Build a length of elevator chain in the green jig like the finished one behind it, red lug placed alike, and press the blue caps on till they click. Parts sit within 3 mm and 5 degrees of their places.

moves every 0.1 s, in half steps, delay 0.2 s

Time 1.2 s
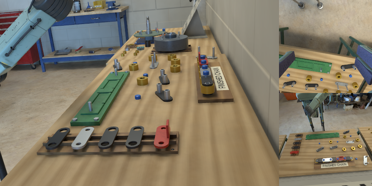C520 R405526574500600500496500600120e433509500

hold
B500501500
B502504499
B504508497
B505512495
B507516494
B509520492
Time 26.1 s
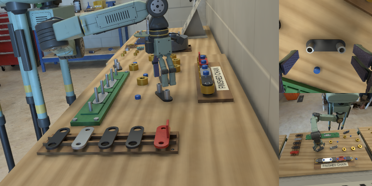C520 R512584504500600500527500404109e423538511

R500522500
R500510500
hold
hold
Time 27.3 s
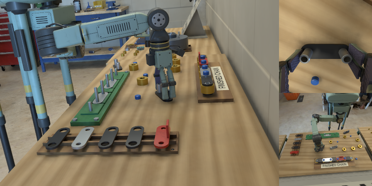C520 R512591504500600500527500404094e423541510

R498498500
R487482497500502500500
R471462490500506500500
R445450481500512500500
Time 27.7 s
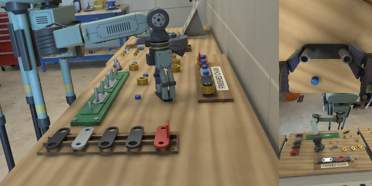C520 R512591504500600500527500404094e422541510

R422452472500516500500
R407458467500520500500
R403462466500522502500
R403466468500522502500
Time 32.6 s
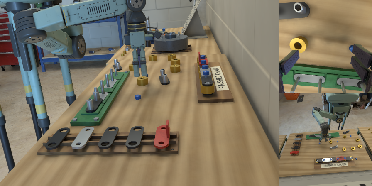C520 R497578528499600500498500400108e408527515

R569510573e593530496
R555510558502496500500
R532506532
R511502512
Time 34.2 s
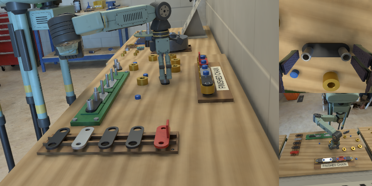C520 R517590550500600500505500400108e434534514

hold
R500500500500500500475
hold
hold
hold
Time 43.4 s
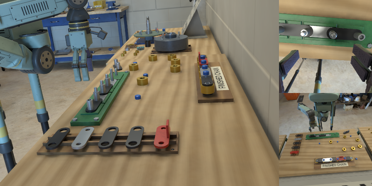C520 R451569502500600499493499400108e367524468

R534510611502492500500e619494491
R533508614502492500500e628498497
R529510613502492500500e636504505
R526510609502492500500e638510515
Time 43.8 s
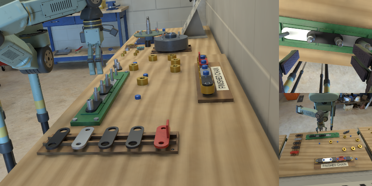C520 R459571528500600499499499400108e396523464

R522510610502492500500e641512527
R520508612502492500500e642514541
R516508613502492500500e633508555
R514508614502492500500e629508568
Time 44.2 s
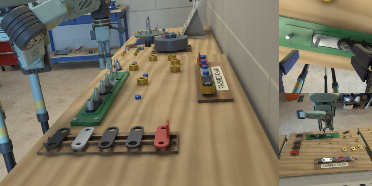C520 R463573547500600499504499400108e418524467

R510510612502494500500e617504577
R508510613502494500500e613512586
R505510616502492498500e605512596
R503510616502492500500e592508603
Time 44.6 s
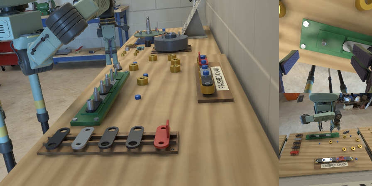C520 R465575570499600499509499400108e445525481

R500508615502492500500e585516608
R498508615502492500500e573514611
R498512613502492500500e555502611
R498514611502492500500e539490606
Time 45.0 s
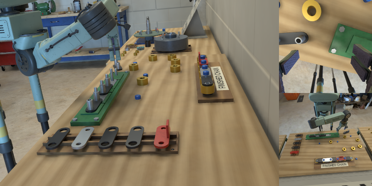C520 R466577594499600499515499401108e464527502

R497516591502494498500e527496588
R498520568502496498500e518502566
R501514534502498500500e509504533
R503504512
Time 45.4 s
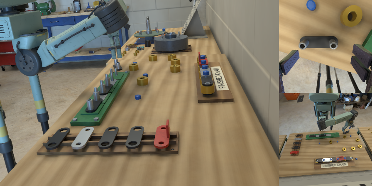C520 R465580616500600499520499402108e475527527

hold
hold
R502526502
R503550503
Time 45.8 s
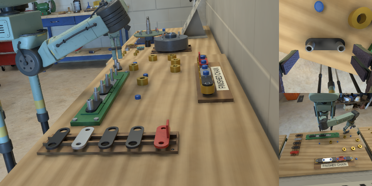C520 R465581618500600500520500402108e475527528

R502556502
R502542500
R500524500
hold
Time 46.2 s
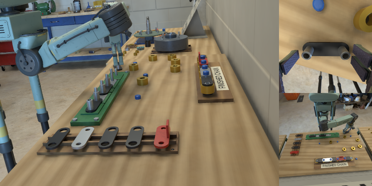C520 R465590618500600500520500402108e476530528

hold
hold
R500500500500500500474
hold
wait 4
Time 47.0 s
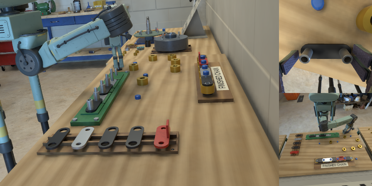C520 R465592618500600500520500402108e477531528

hold
hold
hold
hold
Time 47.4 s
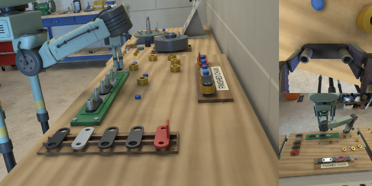C520 R465592618500600500520500402094e477531528

R502488489500502500500
R502466473500504500500
R500448445502510500500
R500446416500514500500
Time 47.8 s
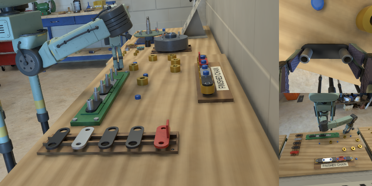C520 R465591618500600500520500402094e477531528

R501452393500518500500e457492395
R502458387498520500500e450500392
R501462383498520500500
R502462385498520500500
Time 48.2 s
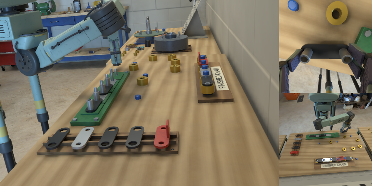C520 R466581602500600501511501401094e470527512

R501462383498520500500
R502464385498520500500
R502472395498518502500e432524421
R501484412498514502500
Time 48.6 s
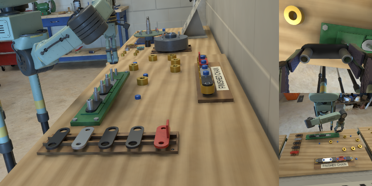C520 R466573579501600501496501400094e456528490

R501496440498510500500
R501498469
hold
hold
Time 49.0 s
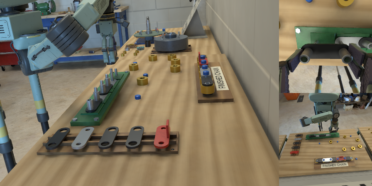C520 R466570561500600501486501401094e444533476

R500500502
hold
hold
hold
hold
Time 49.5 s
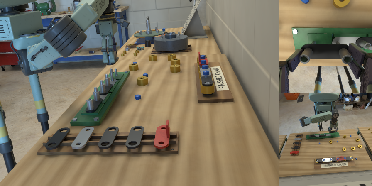C520 R466570560501600500485500401094e443533476

R500516500
R498530500
R498534498
R498528500
R500540500
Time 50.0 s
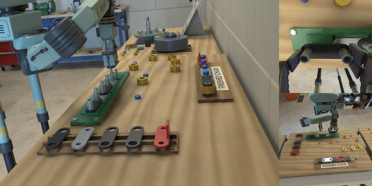C520 R466574560500600500485500401094e443534475

R500554500
R500554500
R500540500
R500522500
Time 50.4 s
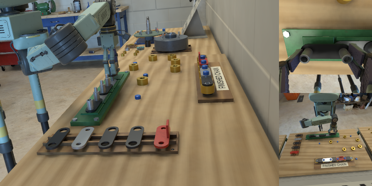C520 R466583560500600500485500401094e443538474

hold
hold
R500502500500500500514
hold
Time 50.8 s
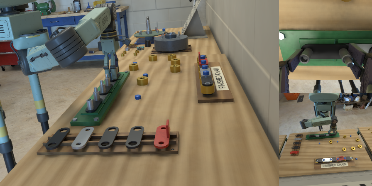C520 R466587560501600500485500401094e443540473

hold
hold
R500494500
R500472500e503494503
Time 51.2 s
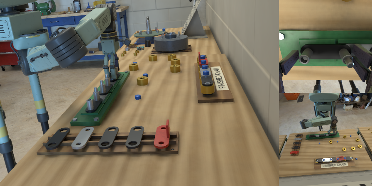C520 R466587560501600500485500401108e443540473

R501446504
R512434526
R523440550
R535468578
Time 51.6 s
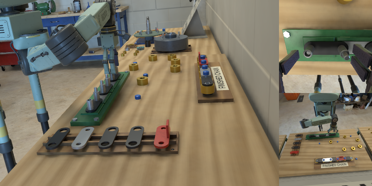C520 R467578561501600500485500401108e445536476

R543498593
R547518602e574484588
R549524602e571494591
R546528600
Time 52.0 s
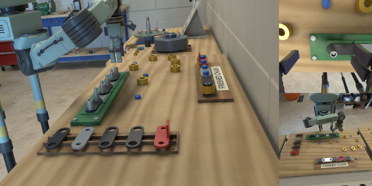C520 R474575576500600500485500401108e454530487

R546530598
R536532582
R528532562
R515522533
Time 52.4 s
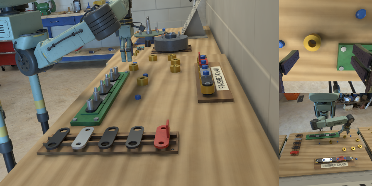C520 R483580596500600499485499401108e468528506

hold
hold
hold
hold
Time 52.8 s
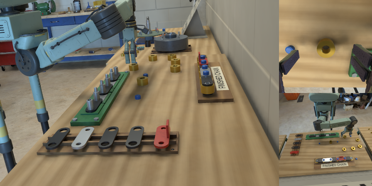C520 R486584602500600500485500401108e472529513

hold
R502500500500500500460
R502500500500500500460
R500500500500500500460
R500500500500500500460
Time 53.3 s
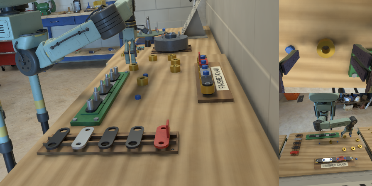C520 R486584602501600500485500401103e472530513

R500500500500500500460
hold
hold
hold
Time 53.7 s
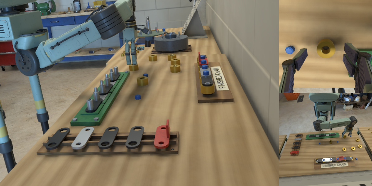C520 R486584602501600500485500401074e472530513

hold
hold
R500510500
R500528500
R500538500
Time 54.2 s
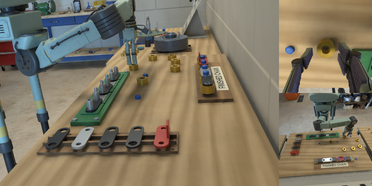C520 R486584602501600500485500401056e472530513

R500536500
R500522500
hold
hold
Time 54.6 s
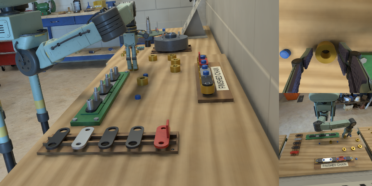C520 R486591602501600500485500401056e473532513

hold
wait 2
R500500498
hold
hold
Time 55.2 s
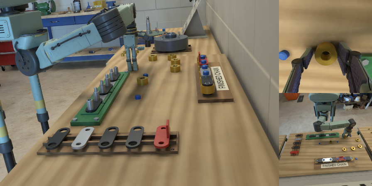C520 R486591602501600500485500401056e473533513

hold
R500500500500500502476
hold
hold
hold
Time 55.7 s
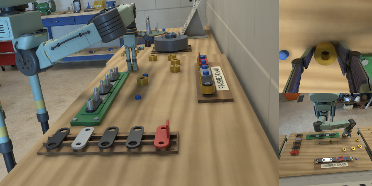C520 R486591602500600500485500401054e472533512

hold
hold
hold
hold
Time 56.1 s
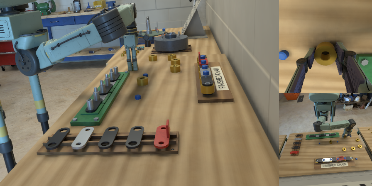C520 R486591602500600500485500401043e473533512

R499488496
R494466489
R483446471e480482472
R470440445e466480448
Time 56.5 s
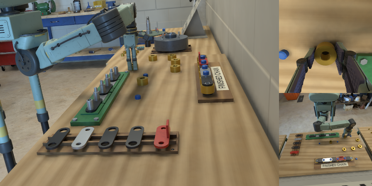C520 R485589601500600500485500401043e472532512

R461446425e456486430
R455454416e450492423
R452460410
R452466410
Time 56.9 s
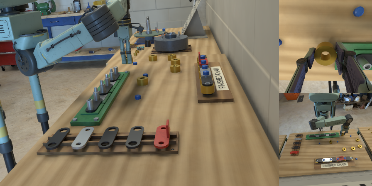C520 R478578588500600501485501401043e464529499

R456476420
R463488434
R477496458
R489500480
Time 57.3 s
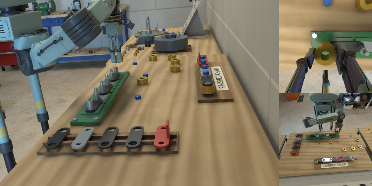C520 R470573573500600501485501401043e454529487

hold
hold
R500498500
R500506500
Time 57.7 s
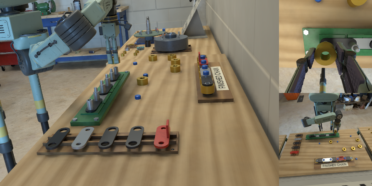C520 R468573569500600500485500401043e450530482

R500524500
R500536500
R500536500e505522495
R500534500
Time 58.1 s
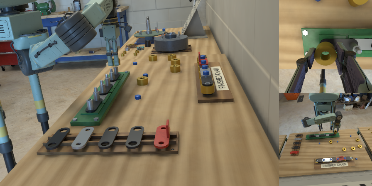C520 R468577569500600500485500401043e450532482

R500538500
R500530500
R500516500
hold
